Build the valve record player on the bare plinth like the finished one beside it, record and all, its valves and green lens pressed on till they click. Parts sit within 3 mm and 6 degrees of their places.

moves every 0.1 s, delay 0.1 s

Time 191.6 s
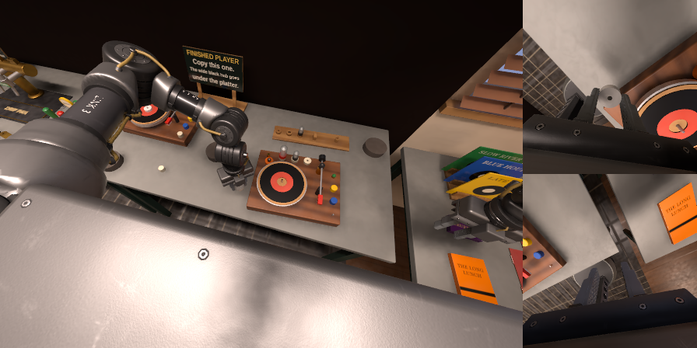C561 R620629281500600500585500448038e655542236 L479663331500600500592500540036e427565350

L568487512500516500500e563487498
L567487511500515500500e561490493
L560490510500514500500e553490491
L552493509500512499500
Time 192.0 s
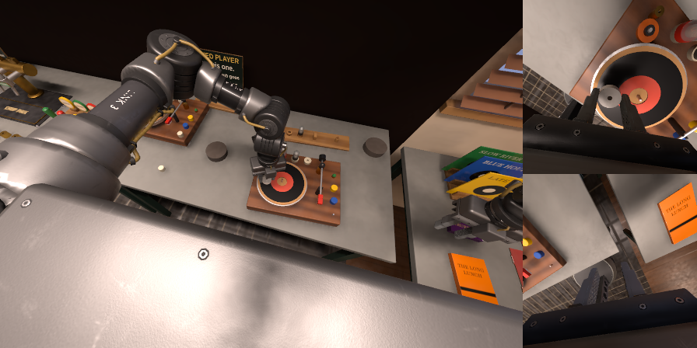C561 R619629281499600500585500448038e655542236 L505658335499600500598501520036e452560349

L534502506500508499500
L518509503501504499500
L505510501
L500505501
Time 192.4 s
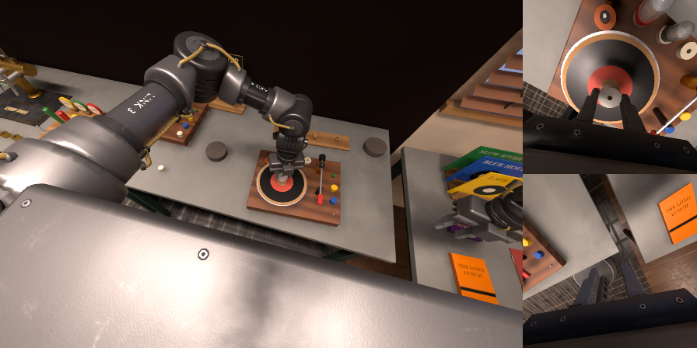C561 R619629281499600500585501448038e655541236 L517659337499600500599501511036e465559346

L499501501500500500500
hold
hold
L500501499
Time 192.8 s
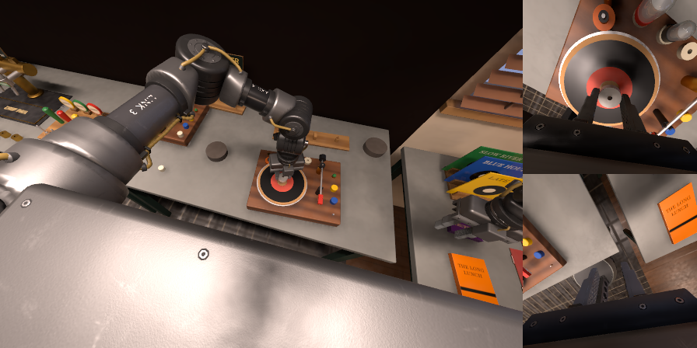C561 R620629281499600500585500448038e655541236 L518660337499600500599501510036e466560346

L499503499
L499505499
L499506499
L499506500
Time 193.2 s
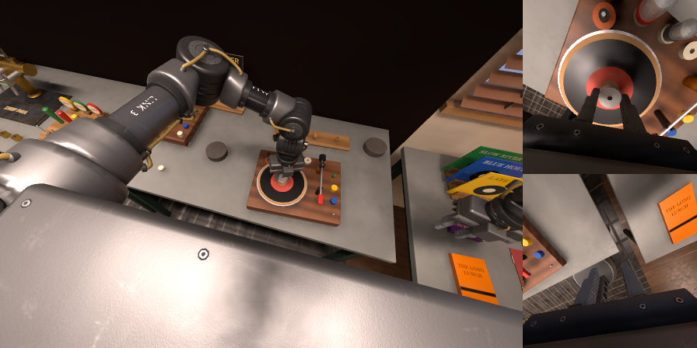C561 R620629281499600500585500448038e655541236 L517661337499600500599501510036e466561345

L500506500
L500505500
L500505500
L500505500
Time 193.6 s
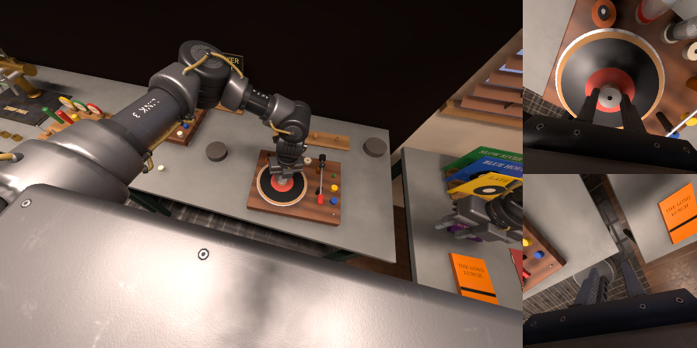C561 R619629281499600500585500448038e655541236 L517663337499600500599501510036e466563345

L500506500
L499506500
L499506500
R500500500 L500504500
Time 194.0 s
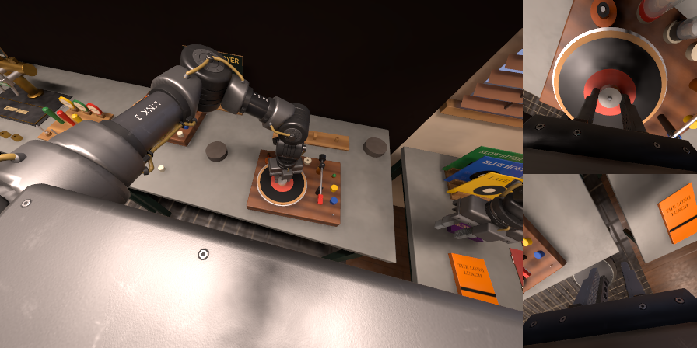C561 R619629281499600500585500448038e655541236 L517666337499600500599501510036e466565345

L500503500
hold
hold
hold
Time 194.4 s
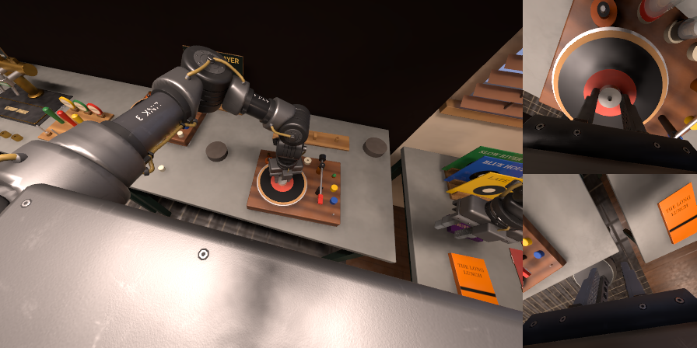C560 R620629281500600500585500448038e655541236 L517666337499600501599501510036e467565345

hold
hold
hold
hold
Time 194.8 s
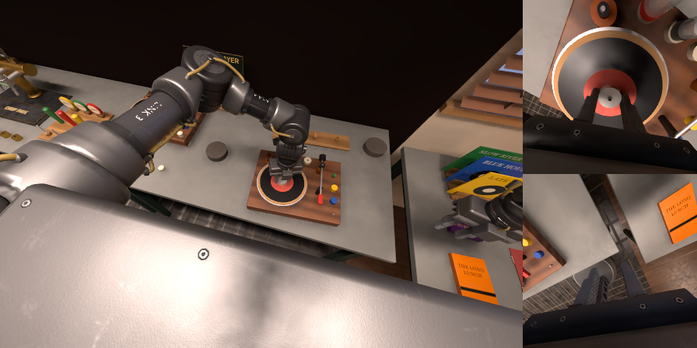C560 R620629281499600500585500448038e655541236 L517666337499600500599501510036e467565345

L500502501
hold
L499502501
L499502500
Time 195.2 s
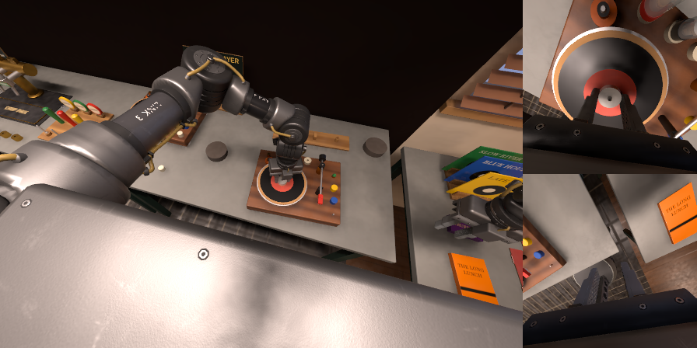C560 R620629281499600500585500448038e655541236 L517666337499600500599501510036e467565345

hold
L499502499
hold
L500502499
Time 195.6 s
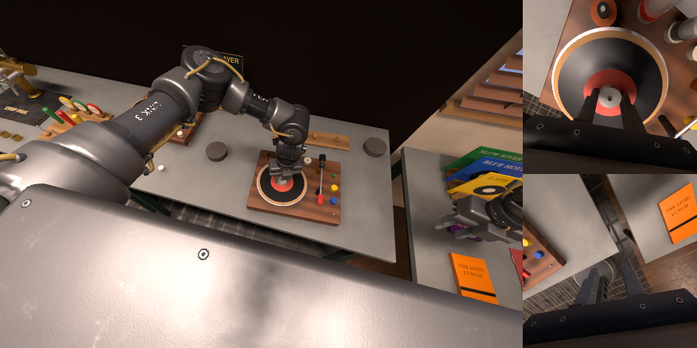C561 R620629281499600500585501448038e655541236 L517666337499600501599501510036e466565345

hold
L501502500
hold
L501502501
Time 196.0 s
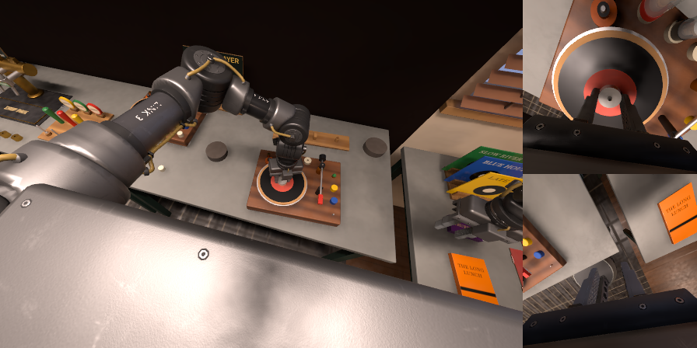C560 R620629281499600500585500448038e655541236 L518666337499600500599501510036e467565345

L499501501
hold
L499501500
hold
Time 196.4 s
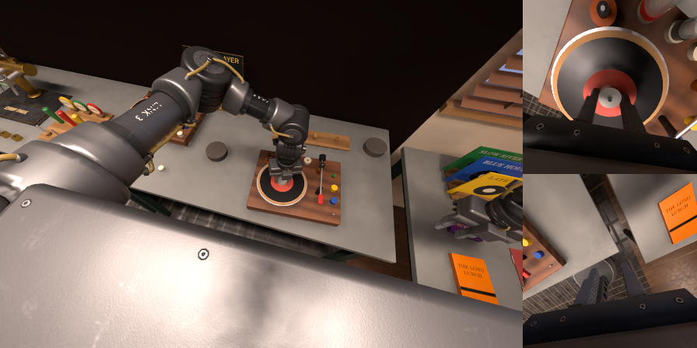C561 R620629281499600500585500448038e655541236 L517666337499600500599501510036e466565345

hold
hold
hold
hold
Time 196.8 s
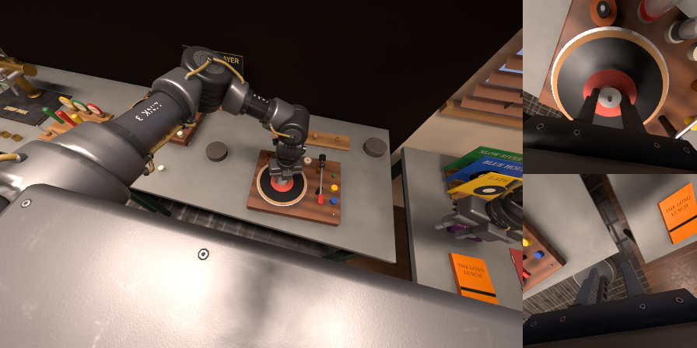C561 R620629281499600500585500448038e655541236 L517666337499600500599501510036e466565345

hold
hold
hold
hold
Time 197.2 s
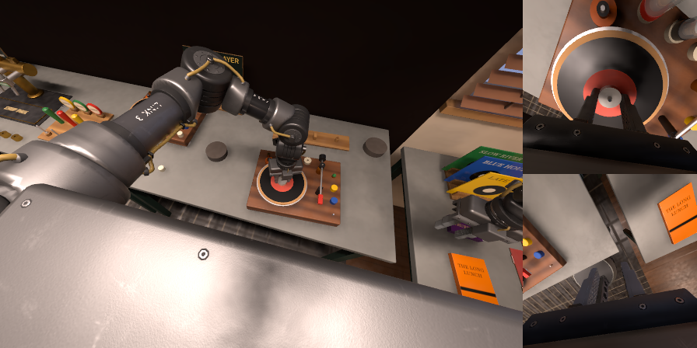C561 R620629281499600500585500448038e655541236 L517666337499600500599501510036e466565345

hold
L500501500500500500514
hold
hold
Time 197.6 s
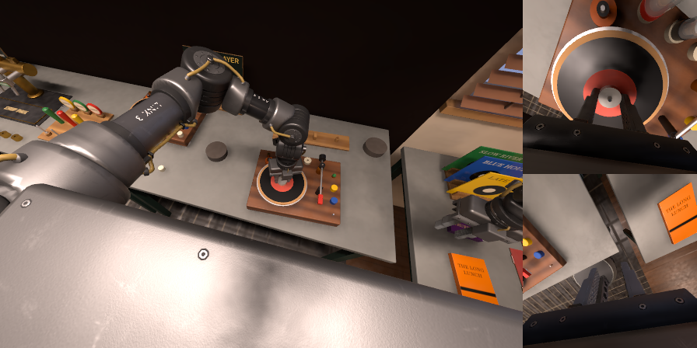C561 R620629281499600500585500448038e655541236 L517666337499600500599501510036e466565345

hold
L499497500
L498487500
L493476501500500500495
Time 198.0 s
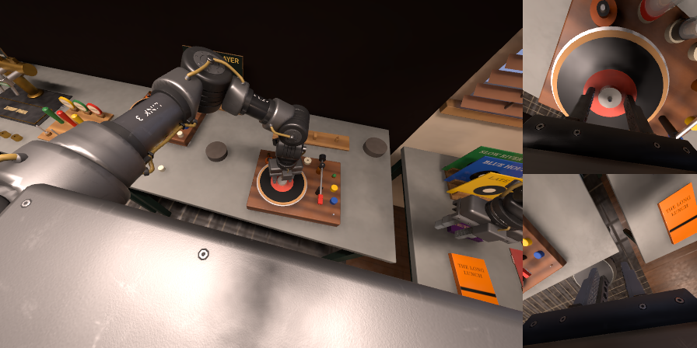C561 R620629281499600500585500448038e655541235 L517666337499600500599501510050e466565345

L478470504500498500500
L459473507500495500500
L441487511499493500500e442485514
L432502513499492500500
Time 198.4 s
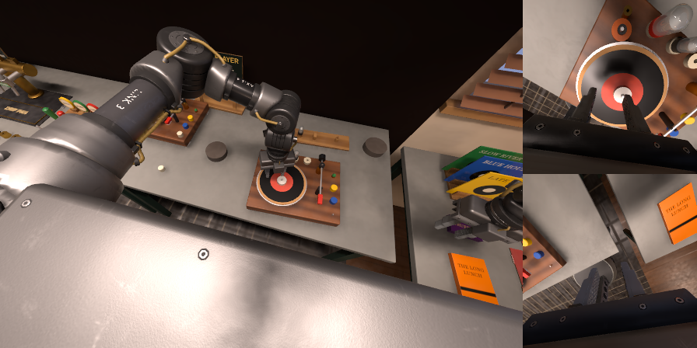C560 R619629281499600500585501448038e654541236 L507656339499600501599501514045e457558348

L426512514499492500500
L426513514500492500500
L428513513500492500500
L427513513500492501500e432503491
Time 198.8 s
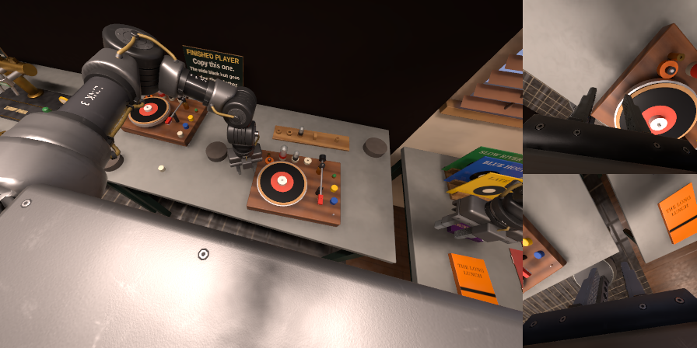C561 R620629280499600500585500448038e655542235 L480660344500600500597500525045e432558351

L427513513500492500500e436499487
L427512514500492500500e434499482
L427512514500492500500e437501478
L427512514500492500500e442502475
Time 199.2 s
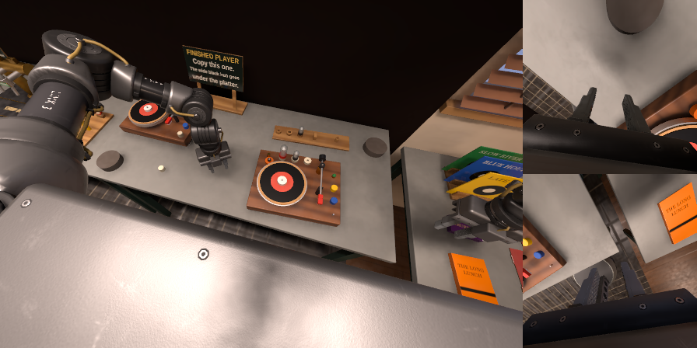C561 R620629281499600500585501448038e655542236 L452665350500600500594500535045e406559346

L428512514500492500500e448500474
L427512514500491500500e452502472
L428512513500492500500e455509469
L428512513500492500500
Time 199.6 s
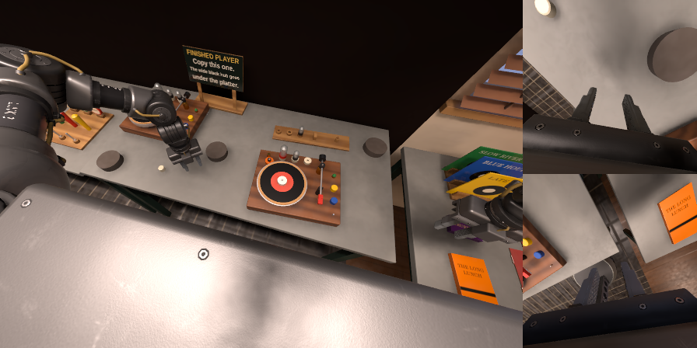C561 R620629281499600500585501448038e655542236 L424669355500600499589500545045e385559336

L427513514500492501500
L429512514501492501500
L434512512501492501500
L444512511501494500500
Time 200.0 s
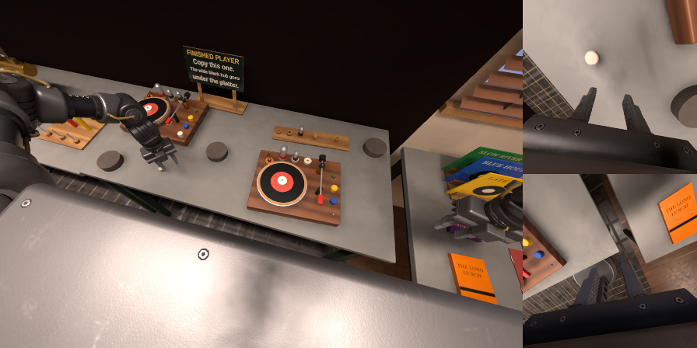C561 R620629281499600500585500448038e655542236 L396675360499600499584501554045e372562326

L464515507500496500500
L481517504
L496512501
hold
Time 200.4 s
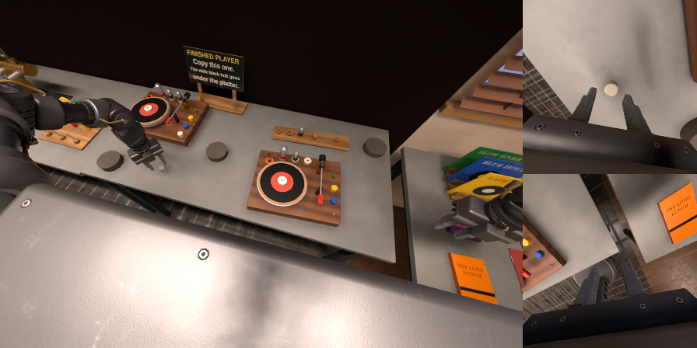C561 R620629281500600500585500448038e655542236 L383680363500600499581501559045e369565323

hold
hold
L500501500
L500508501
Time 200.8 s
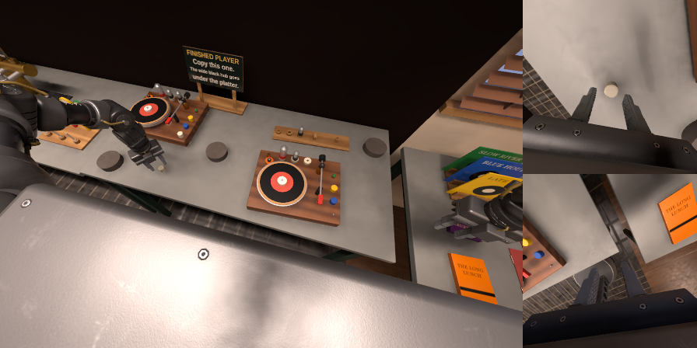C561 R620629281499600500585500448038e655542236 L383681363499600499581501558045e370566323

L501515502
L502517502
L501514501e507507504
L500509500e505502503
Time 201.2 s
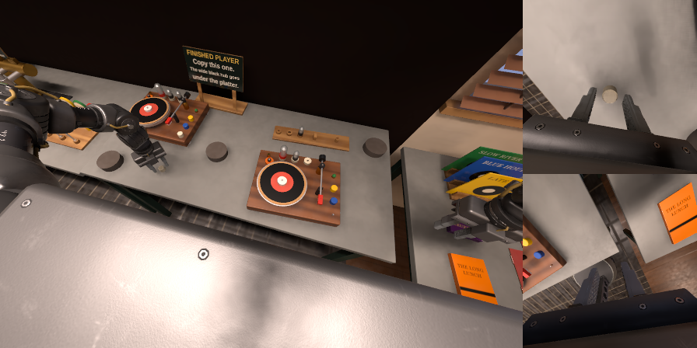C561 R620629280499600500585500448038e655542236 L384686363499600499581501558045e372569324

L500505499501500500460
L500502499500500500460
L500501500500500500460
L500501500500500500465
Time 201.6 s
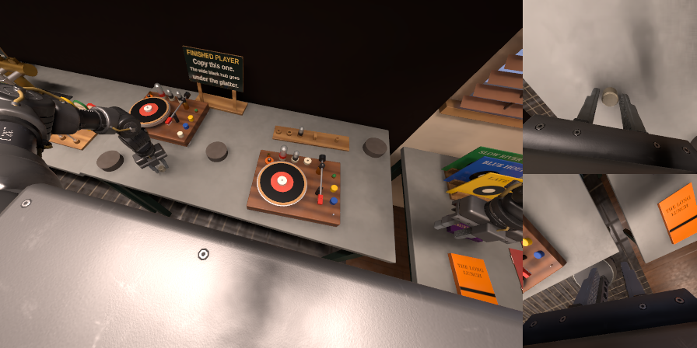C561 R620629281499600500585500448038e655542236 L384688363499600499581501559028e373570325

hold
hold
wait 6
L503491499500501500500
L509482497500503500500
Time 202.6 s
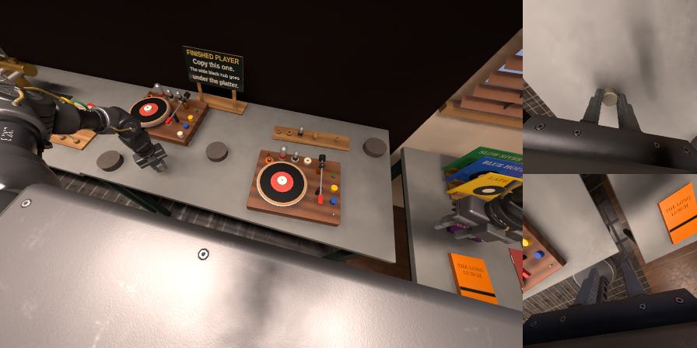C561 R620629281499600500585500448038e655542236 L384688363499600500581501558025e373570325

L524476493500511500500
L540477486500519500500
L554477482500526500500e501491503
L559477480499529500500
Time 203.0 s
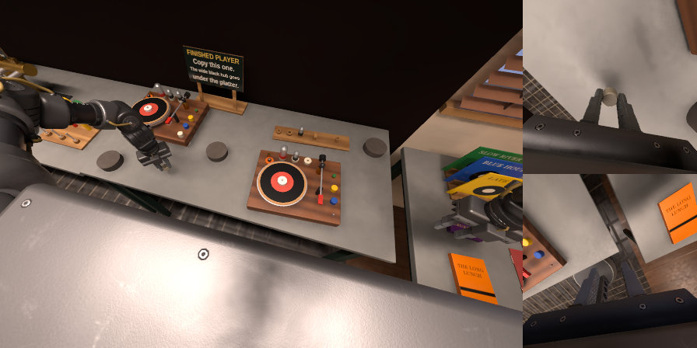C561 R620629281500600500585500448038e655542236 L394679360499600500590501544025e371565325

L561477479499530500500
L561476479499529500500
L562476479500529499500
L562476480500529499500e530491524
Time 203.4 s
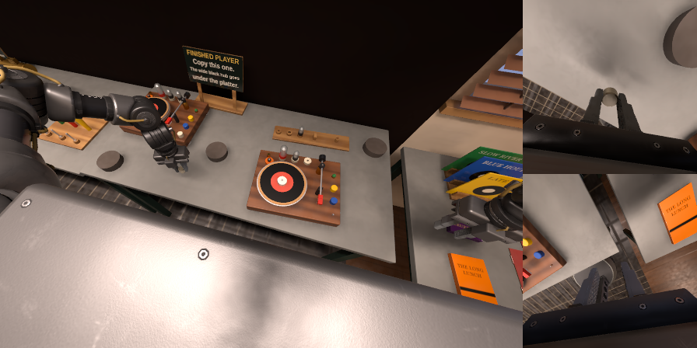C561 R620629281500600500585500448038e655542236 L418670352499600500600501506025e375562329

L562476479499530500500e538489528
L563476479499530500500e547489530
L563476479500530500500
L562476478500530500500
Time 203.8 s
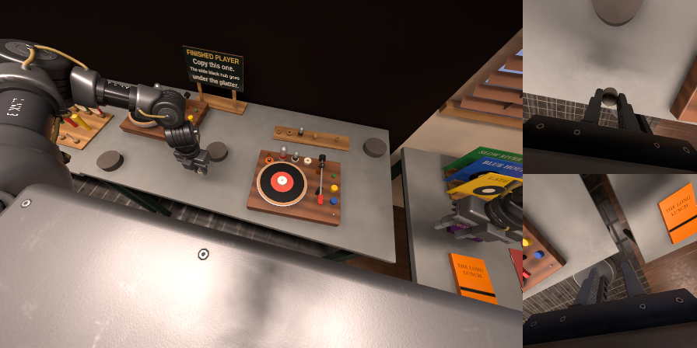C561 R620629281500600500585500448038e655541236 L441661344499600500594501467025e389558339

L561476478500529500500
L560477479499529500500
L556479481499526500500e563485516
Re500497500 L548481484500523500500e558481513
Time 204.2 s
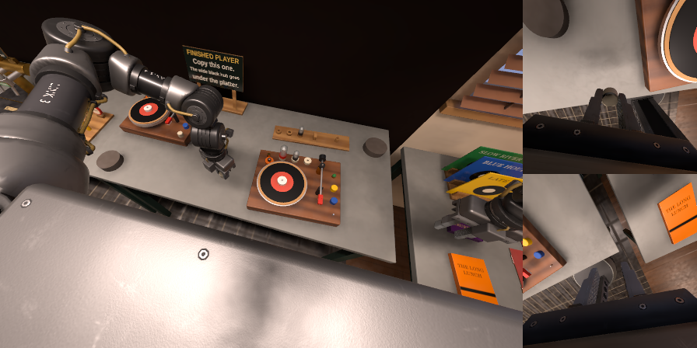C561 R620629281500600500585500448038e655542236 L465652336500600501574501433025e411554348

L536485488500517500500e545484507
L524490491500512500500e529490503
L511496495e514496501
hold
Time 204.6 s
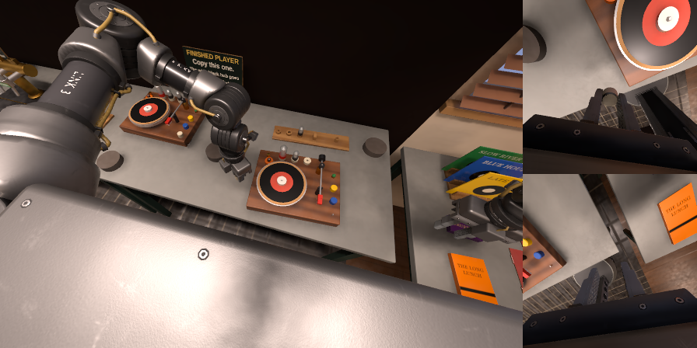C561 R619629281499600500585501448038e654541236 L478647331499600501558501419025e428549351

hold
hold
L501500500
B500500497
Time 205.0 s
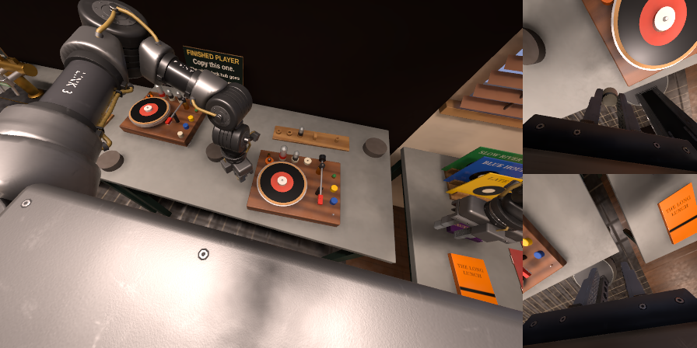C561 R620629281500600500585500448038e655541236 L478647331499600501558501418025e430548351

B500500490
B500500479
R500500499500501500500 B500500467
L501500500500501500500 B500500455
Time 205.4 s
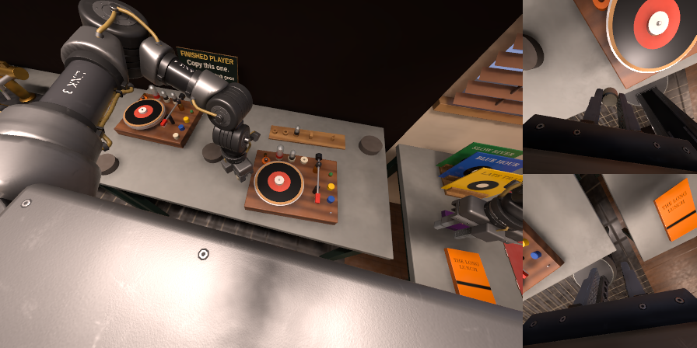C561 R620629280500600500585500448038e655541238 L479647331500600501558501419025e429548350

R502500498 B500500446
B500500437
L501499499 B500500430
R500500499 B500500423
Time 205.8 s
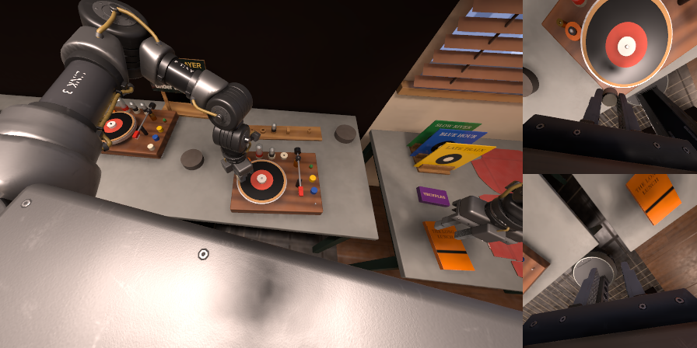C561 R620629280499600500585500447038e654541239 L478647331500600501557501418025e426548349

B500500419
B500500417
R500500499 B500500417
L500500500 B500500416
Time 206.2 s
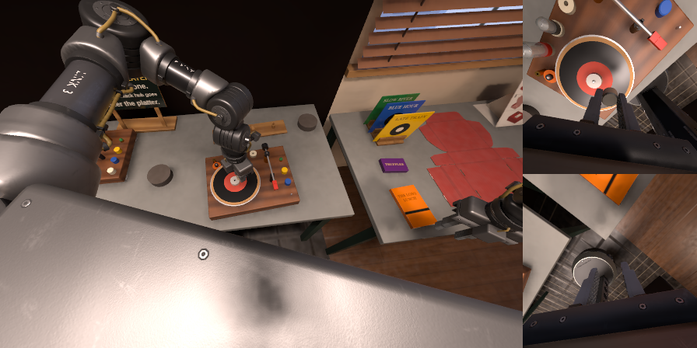C561 R620629280499600500585500447038e654541240 L479647331500600501557501418025e426548349

B500500420
B500500424
B500500430
B500500436
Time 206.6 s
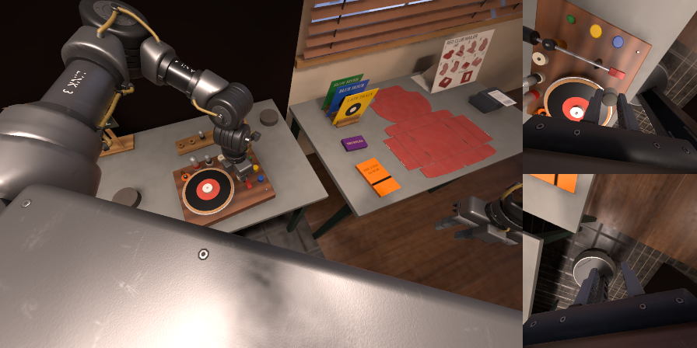C561 R620629280499600500585501447038e654541239 L479647331499600501557501418025e427548350

L499500500 B500500445
B500500454
R499499501 L498500500 B500500466
B500500477
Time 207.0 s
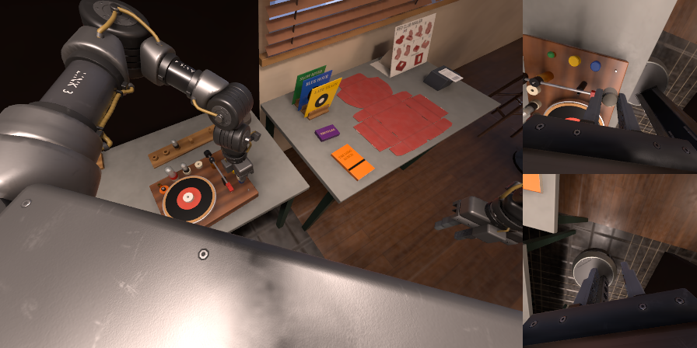C561 R620629280499600500585501447038e654541237 L479647331499600501557501418025e428548351

R498499502 B500500488
R498500502 L498500500
hold
hold
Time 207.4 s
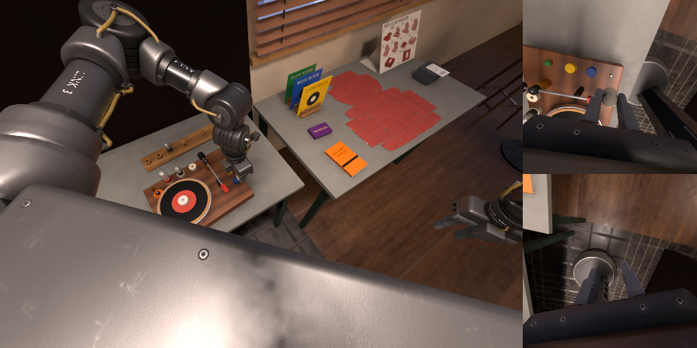C561 R619629281499600500585501447038e655541236 L478647331500600501557501418025e430548351

hold
hold
L501503500500494500500
L501509500500487500500
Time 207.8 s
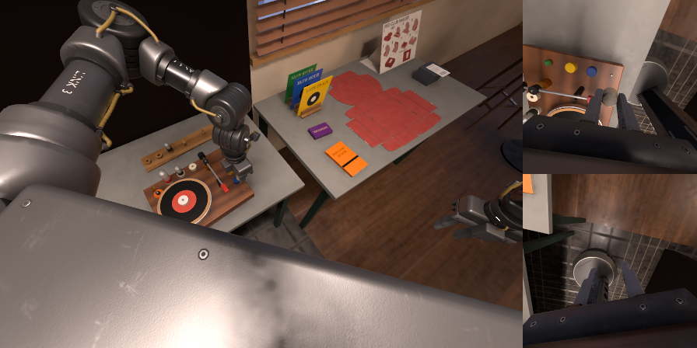C561 R619629281499600500585500447038e655541236 L478647331500600501558501418025e430548351

L502519500500478500500
L502529499500474500500
L502541499500480500500
L502549500
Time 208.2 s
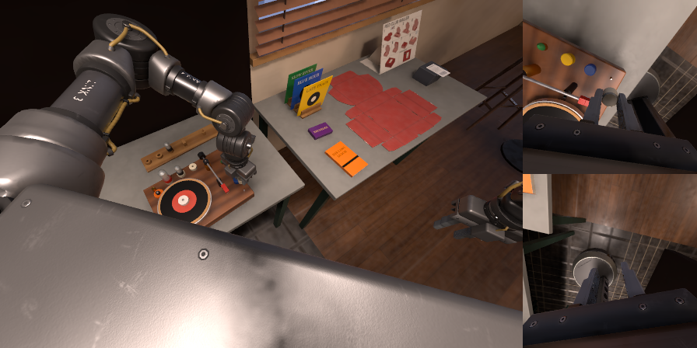C561 R620629281500600500585500447038e655541236 L479655331499600500578501438025e431554351

L501543500
L500530500
L499514500
hold
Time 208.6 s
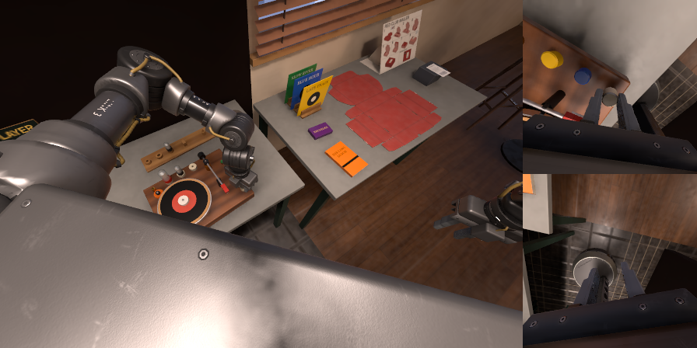C561 R620629281499600500585500447038e655541236 L479670331499600500581501441025e432568349

hold
hold
L500501500
L501503500
L501505499e503501500
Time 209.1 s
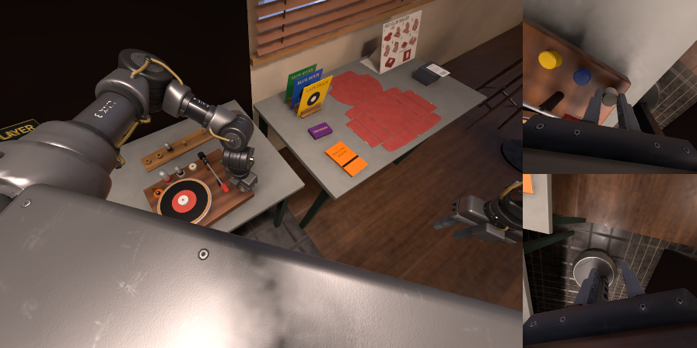C561 R619629281499600500585500447038e655541236 L479670331499600500581501441025e432569349

L500505499
L500505500
L500506500
L500506500
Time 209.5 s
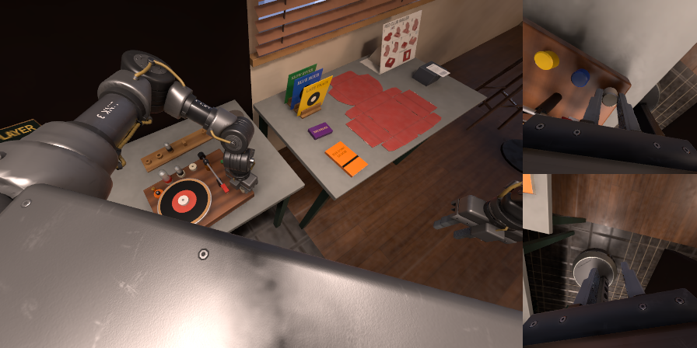C561 R620629281499600500585500447038e655541236 L480672331499600500581501441025e432570349

L500506500
L500505500
L500505500
L500504500
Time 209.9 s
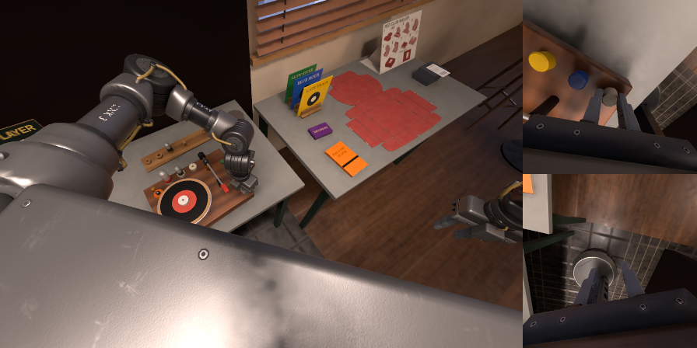C561 R620629281500600500585500447038e655541236 L480675331499600500581501441025e433571349

hold
hold
hold
L499501500500500500514
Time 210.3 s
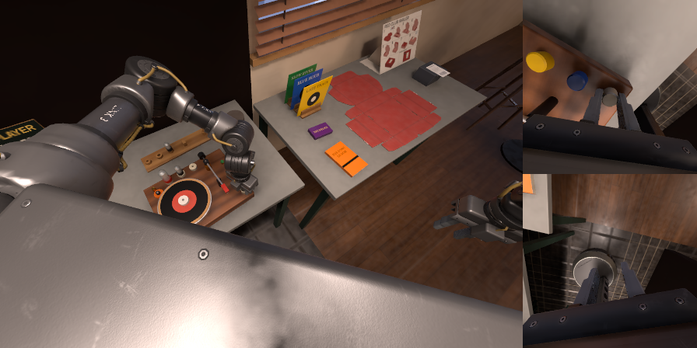C561 R620629281500600500585500447038e655541236 L480676331499600500581501441025e433572349

hold
hold
L500500500
L500499500
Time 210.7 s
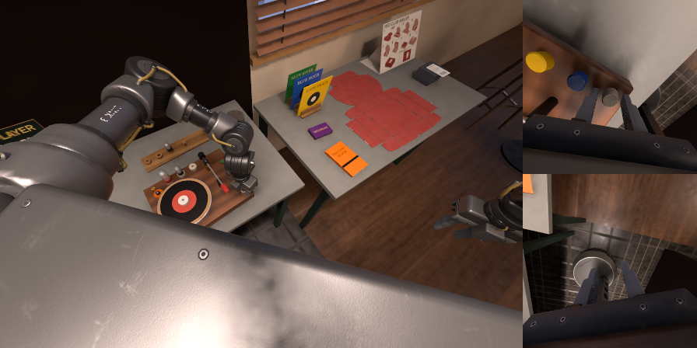C561 R620630281499600500585500447038e655541236 L480676331499600500581501441039e433572349

L500491500
L499480500500500500506
L492465505
L484455510500499500500
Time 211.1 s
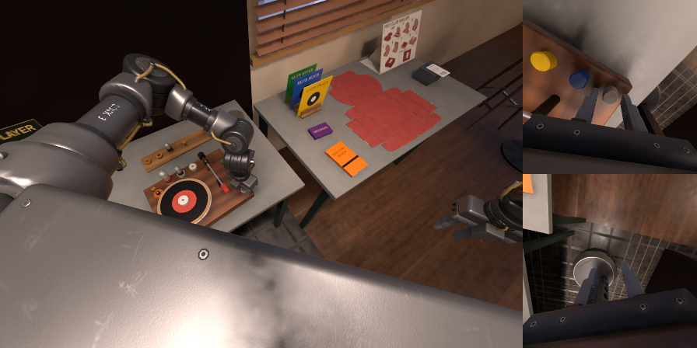C561 R620629281499600500585500447038e655541236 L479673331499600500581501441039e432570349

L468457520500495500500
L453468528500491500500e445466496
L442483535500489500500
L439493538500489500500
